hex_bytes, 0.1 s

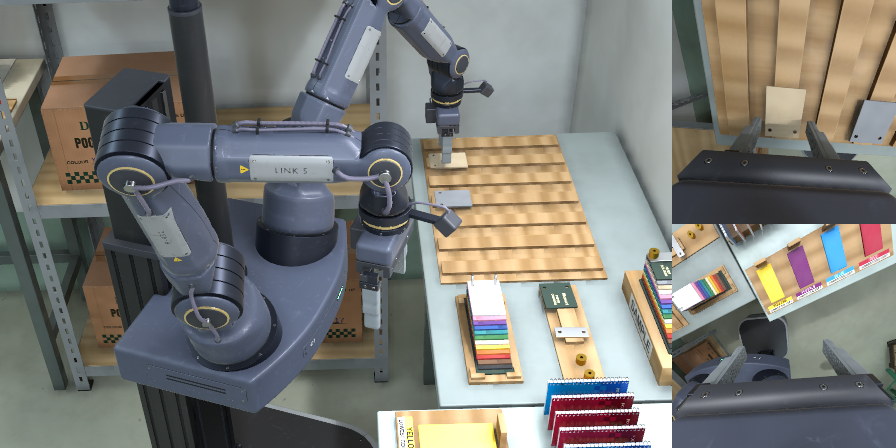R 37 856 967, 0 100 0, -34 0 -94, 110. L 201 1136 1757, 0 100 -1, 0 -1 -100, 64. Base. Camera 1170, -2 61 80, 100 4 0

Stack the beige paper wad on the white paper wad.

8008008008008008000008007FF84080E7FC8006BB800800800
